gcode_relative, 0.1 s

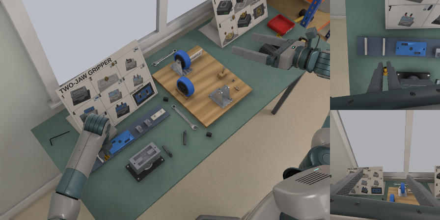R 500 -342 515, 94 17 -30, 10 -97 -24, 128. L 656 187 116, 7 1 -100, 17 -98 0, 12. Base. Camera 173 350 1212, 37 -38 -85, -66 -75 4

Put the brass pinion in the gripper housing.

T2 G91 G1 X-5.0 Y-5.7 Z3.2 A0.1 B-2.8 C-6.6 S0.0
